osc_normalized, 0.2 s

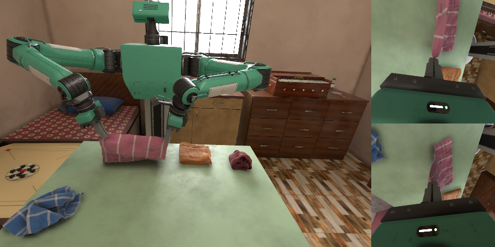R 569 -124 955, -17 31 -94, -99 -1 17, 2. L 568 119 953, -16 -32 -93, -99 0 17, 1. Base. Camera 1265 176 1320, -92 2 -40, 0 100 4

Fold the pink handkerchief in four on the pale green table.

[0.098, 0.001, -0.079, 0.001, -0.053, 0.002, 0.91, 0.097, 0.001, -0.079, 0.007, -0.066, -0.002, 1.00, 0.000, 0.000, 0.000]
